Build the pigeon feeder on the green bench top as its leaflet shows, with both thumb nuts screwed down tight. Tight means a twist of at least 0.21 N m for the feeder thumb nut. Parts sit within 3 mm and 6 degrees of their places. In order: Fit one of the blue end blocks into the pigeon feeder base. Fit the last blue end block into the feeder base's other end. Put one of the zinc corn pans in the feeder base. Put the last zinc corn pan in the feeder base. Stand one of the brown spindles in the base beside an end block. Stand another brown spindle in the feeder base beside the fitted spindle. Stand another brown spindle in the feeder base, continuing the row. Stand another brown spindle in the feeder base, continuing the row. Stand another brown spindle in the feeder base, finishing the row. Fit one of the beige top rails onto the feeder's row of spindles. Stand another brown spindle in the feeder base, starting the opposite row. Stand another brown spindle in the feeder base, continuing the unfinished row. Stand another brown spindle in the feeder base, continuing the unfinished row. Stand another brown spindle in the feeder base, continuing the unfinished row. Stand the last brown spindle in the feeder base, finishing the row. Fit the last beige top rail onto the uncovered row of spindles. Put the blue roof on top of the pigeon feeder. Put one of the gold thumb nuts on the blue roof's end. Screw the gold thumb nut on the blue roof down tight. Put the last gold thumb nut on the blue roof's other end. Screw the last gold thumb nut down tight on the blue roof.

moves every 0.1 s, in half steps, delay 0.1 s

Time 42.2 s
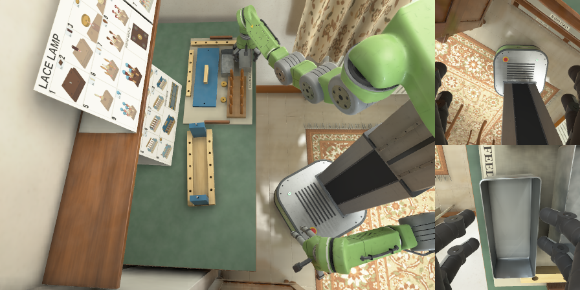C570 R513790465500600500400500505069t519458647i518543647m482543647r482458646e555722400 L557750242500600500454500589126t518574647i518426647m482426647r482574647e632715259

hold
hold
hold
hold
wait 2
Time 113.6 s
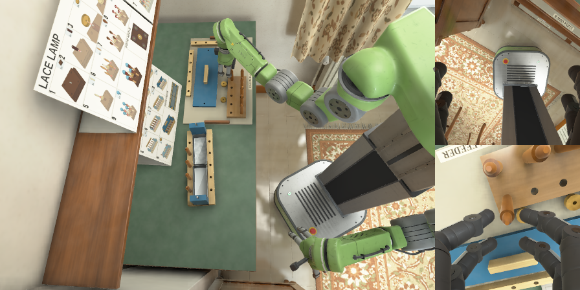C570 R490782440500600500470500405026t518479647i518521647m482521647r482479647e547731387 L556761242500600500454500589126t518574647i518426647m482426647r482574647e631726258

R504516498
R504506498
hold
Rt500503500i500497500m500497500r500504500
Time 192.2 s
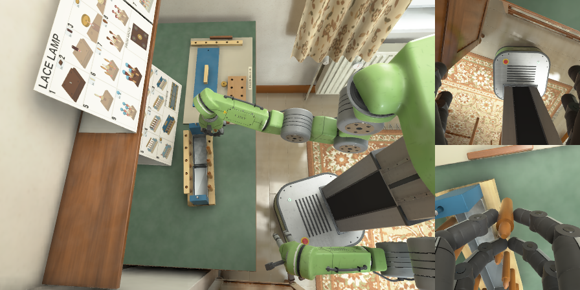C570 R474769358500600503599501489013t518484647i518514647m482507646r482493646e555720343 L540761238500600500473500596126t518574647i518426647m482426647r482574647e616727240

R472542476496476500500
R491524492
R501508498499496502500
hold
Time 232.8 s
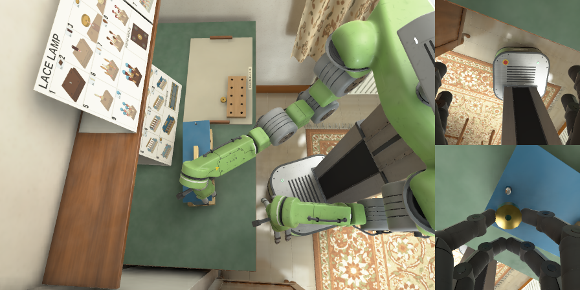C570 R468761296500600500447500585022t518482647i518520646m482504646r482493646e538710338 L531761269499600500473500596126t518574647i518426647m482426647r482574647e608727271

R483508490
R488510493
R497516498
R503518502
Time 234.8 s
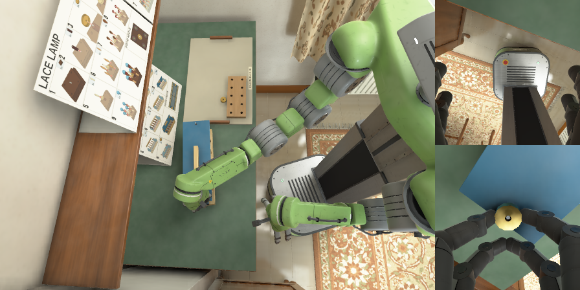C570 R462766287499600500580500561020t518483646i518519646m482503645r482494646e530717331 L531761269499600500473500596126t518574647i518426647m482426647r482574647e608727271

R492504505500614500500
R493504507500616500500
R494504510500616500500
R494502513500614500500
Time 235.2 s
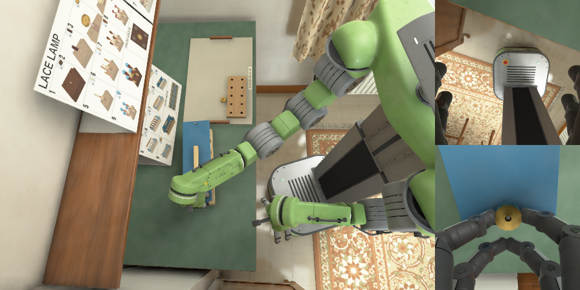C570 R458766287499600500599501485020t518483646i518519646m482503645r482494646e527718330 L531761269499600500473500596126t518574647i518426647m482426647r482574647e608727271

R497502517500614500500
R498502518500614500500
R502502520500614500500t501524488i499466483
R505502522500614500500
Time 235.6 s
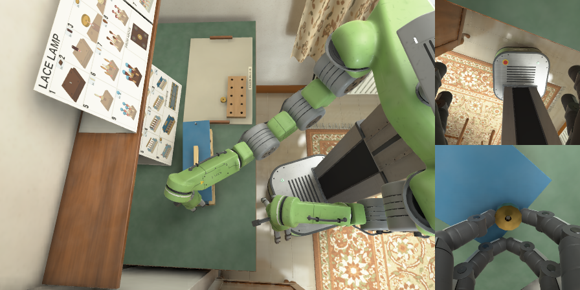C570 R455766289500600501558501418020t518483646i518519646m482503645r482494646e524720330 L531761270499600500473500596126t518574647i518426647m482426647r482574647e608727271

R507502523499614502500
R510502522499614502500i499466483e477490502
R514502523500614500500i499466483
R518502520500614500500i499466483
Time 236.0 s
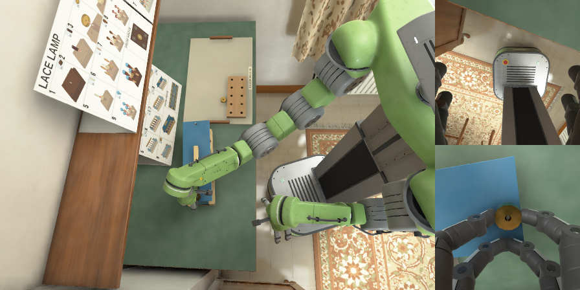C570 R455766292499600500481500402020t519483646i518519646m482503645r482494646e524723332 L531761270499600500473500596126t518574647i518426647m482426647r482574647e608727271

R519502519500614500500i499466483
R521502515500614500500i499466483
R522502514501610498500i499466483
R521502511501592498500i499467483
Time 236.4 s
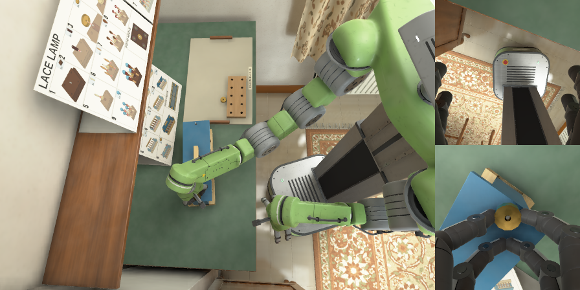C570 R457766295499600500416499445020t519483646i518519646m482503645r482494646e526726333 L531761270499600500473500596126t518574647i518426647m482426647r482574647e608727271

R518502509501566498500t500519492i499474489m500475485r500526485 L504504500
R515502507503536499500t500507498i500491497m500491496r500509496
R510500506t500499500i500501500m500501500r500499500
Rt500499500m500501500r500499500
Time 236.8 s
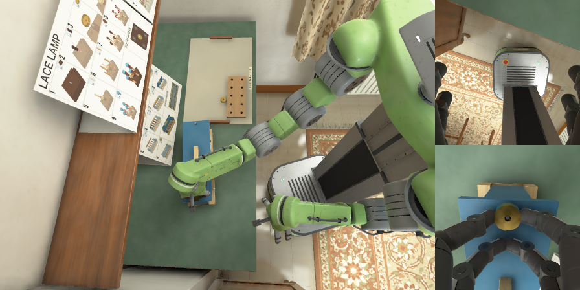C570 R459766295500600500400500491021t518482646i518519646m482504646r482493646e527728334 L531761270499600500473500596126t518574647i518426647m482426647r482574647e608727271

Rt500499500i500502500m500501500r500499500
R509500508500500500500t500499499i500502500m500502499r500499499
Rt500495499i500505500m500507499r500493499
Rt500490499i500509500m500517500r500481499
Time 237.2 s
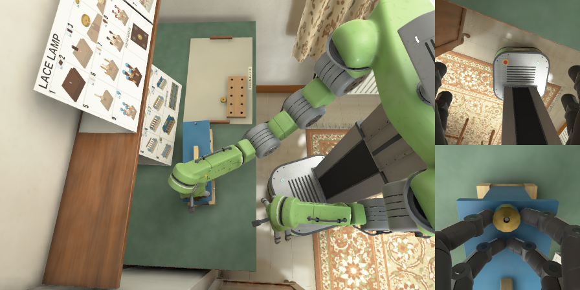C570 R459767295500600500400500492027t518479646i518522646m482506646r482491646e527728334 L531761269499600500473500596126t518574647i518426647m482426647r482574647e608727271

Rt500491500i500509500m500518501r500482500
Rt500497501i500508501m500514501r500489501
R509496505502496501500t500502501i500506501
R506496506502476501500t500504501i500505501
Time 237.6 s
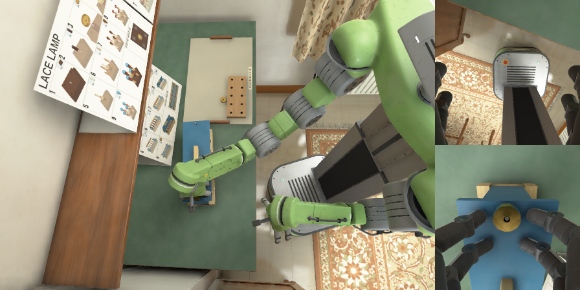C570 R459767295500600500400500492043t518470646i518529646m482523646r482474646e527728334 L531761269499600500473500596126t518574647i518426647m482426647r482574647e608727271

R501496506501452498500
R496494502501418498500
R494494499500392500500i500496500
R496496495500378500500i500495500
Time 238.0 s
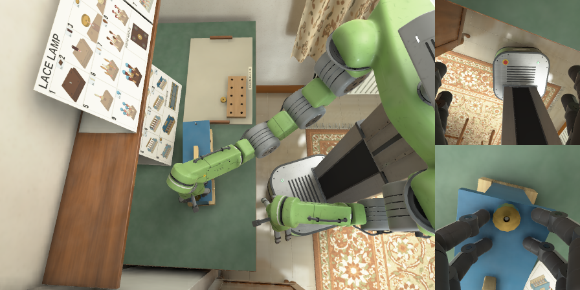C570 R457767295500600500412500452044t518474647i518534647m482526646r482474647e525726333 L531761269499600500473500596126t518574647i518426647m482426647r482574647e608727271

R497496493502376501500i500495500
R502496489502376501500t500501500i500498500m500499500r500502500
R505498489500376500500t500500499i500496500m500501500r500501500
R510498487500376500500
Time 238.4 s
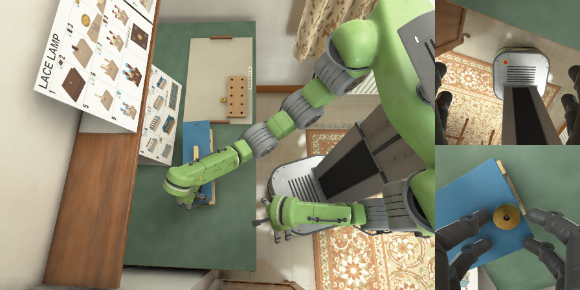C570 R455766292500600501480500402038t518474647i518529647m482525646r482474647e524722331 L531761269499600500473500596126t518574647i518426647m482426647r482574647e608727271

R512498488500376500500t500499500m500501500r500499500
R516500489500376500500
R519500493500376500500
R522500495502376501500
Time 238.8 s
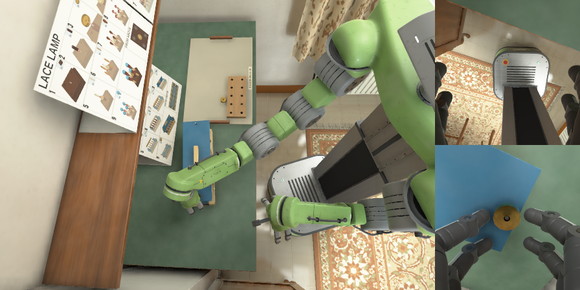C570 R456766288500600500554500416036t518474647i518526647m482526646r482474647e524719330 L531761269499600500473500596126t518574647i518426647m482426647r482574647e608727271

R525498497502376501500
R526500500500376500500
R526500504500376500500
R524500510500376500500
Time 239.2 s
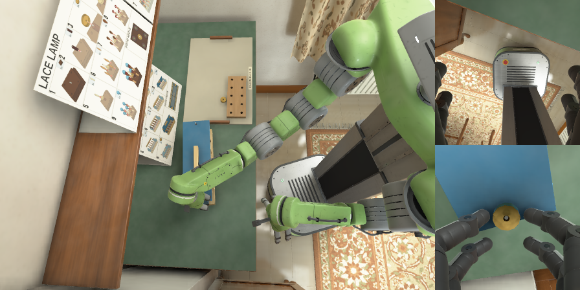C570 R459766286500600500600500498036t518474647i518526647m482526646r482474647e528718330 L531761269499600500473500596126t518574647i518426647m482426647r482574647e608727271

R525500513503376499500
R523502516503376499500
R519502519500376500500
R515502521500376500500
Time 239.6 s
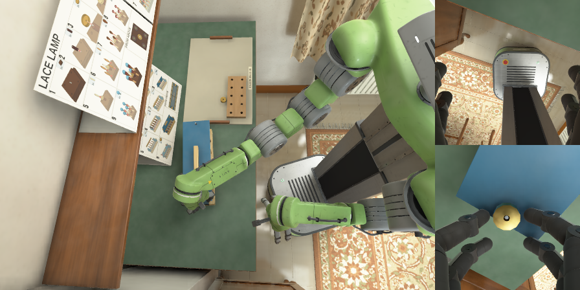C570 R463766288500600501573500568036t518474647i518526647m482526646r482474647e531717332 L531761269499600500473500596126t518574647i518426647m482426647r482574647e608727271

R512500522500376500500
R507502523501376498500
R505504522501380498500
R503506518500402500500
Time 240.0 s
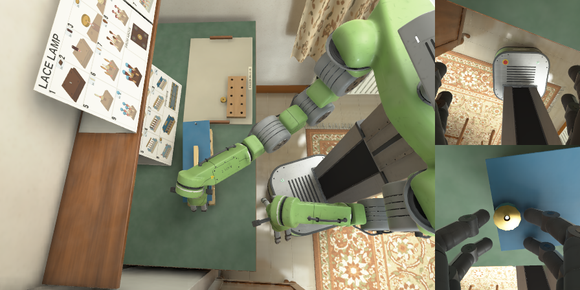C570 R464766291500600500494500600036t518474647i518526647m482526646r482474647e533714334 L531761269499600500473500596126t518574647i518426647m482426647r482574647e608727271

R503506514500430500500
R504504509500462500500
hold
R506504506500498500500i500501500
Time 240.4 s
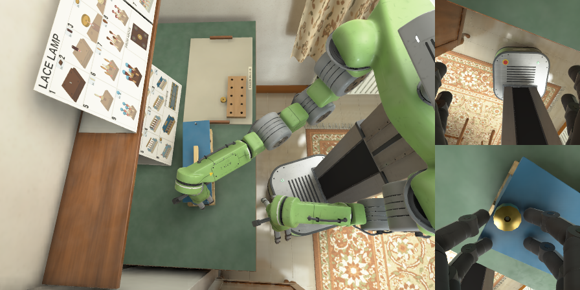C570 R463767293500600500443500583036t518474647i518525647m482526646r482474647e533712336 L531761269499600500473500596126t518574647i518426647m482426647r482574647e608727271

hold
Rr500501500
R507504504500498500500
R505504508500484500500
R504504509500472500500t500503500i500498500m500498500r500503500e468482487
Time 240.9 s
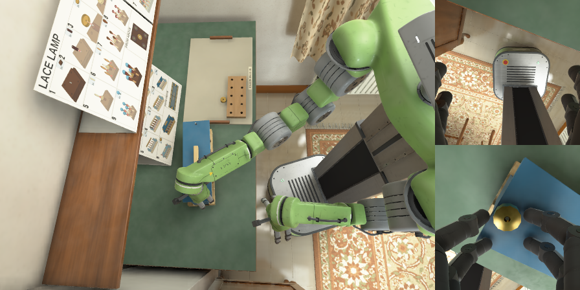C570 R463767293500600500442500581036t518474647i518526646m482526646r482474647e533712336 L531761269499600500473500596126t518574647i518426647m482426647r482574647e608727271

R505504508500476500500t500505500i500495500m500495500r500505500e468480487 Le463504499
R506504506t500505500
Rt500505500i500495500m500496500r500505500
Rt500505500i500495500m500496500r500505500
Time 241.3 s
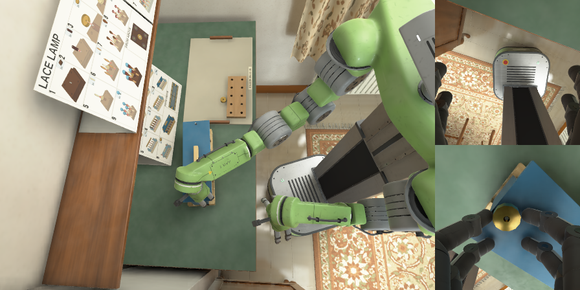C570 R463767294500600500432500573028t518478647i518522646m482522646r482478646e533710336 L531761269499600500473500596126t518574647i518426647m482426647r482574647e608727271

Rt500501500m500496500r500505500
Ri500500501m500496500r500505500
Rm500496500r500505500
Ri500501500m500496500r500505500
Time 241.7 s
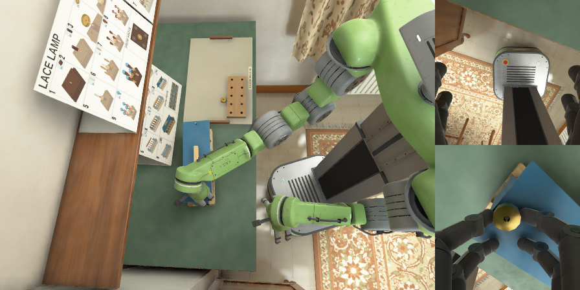C570 R463767294500600500432500573025t518479647i518520647m482518646r482483646e533710336 L531761269499600500473500596126t518574647i518426647m482426647r482574647e608727271

Rm500496500r500505500
Rm500496500r500505500
Rm500495500r500505500
Rr500505500
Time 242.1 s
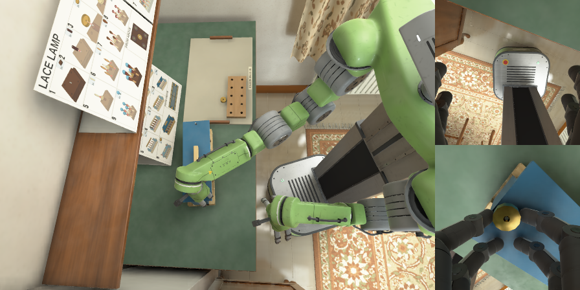C570 R463767294500600500432500573025t518479647i518520647m482514646r482488647e533710336 L531761269499600500473500596126t518574647i518426647m482426647r482574647e608727271

Rm500495500r500505500
Rm500495500r500505500
Rm500495500
Rt500501500i500499500m500497500r500501500
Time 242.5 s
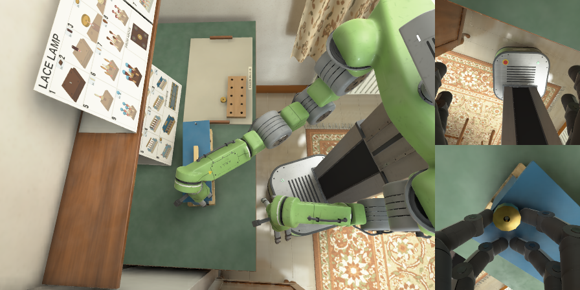C570 R463767294500600500432500573026t518479647i518521647m482508647r482494647e533710336 L531761269499600500473500596126t518574647i518426647m482426647r482574647e608727271

Rt500510496i500486495m500488493r500513493
Rt500520492i500473489m500476486r500525485
Rt500526488i500466482m500468478r500533477
R507502504500504500500
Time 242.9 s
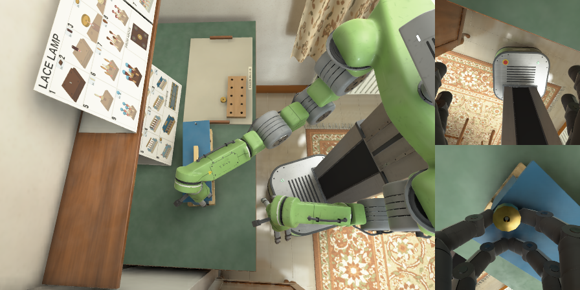C570 R463767294500600500432500573021t518481646i518518646m482506645r482496646e533710336 L531761269499600500473500596126t518574647i518426647m482426647r482574647e608727271

R509502501500522500500
R510502499502546501500i500467483m500469480r500531479
R511502493501578503500
R511502490499602502500
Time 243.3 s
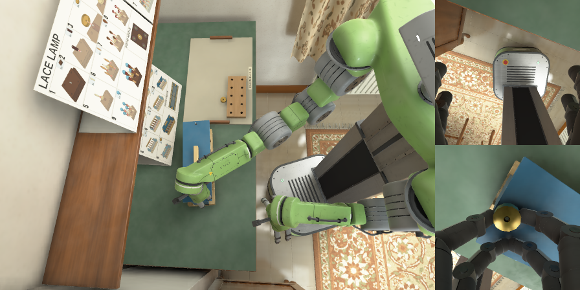C570 R463767293500600500449500586020t518482646i518518646m482506645r482496645e533711336 L531761269499600500473500596126t518574647i518426647m482426647r482574647e608727271

R510502487500616500500
R506502487500618500500
R501502487500618500500
R497502489500618500500
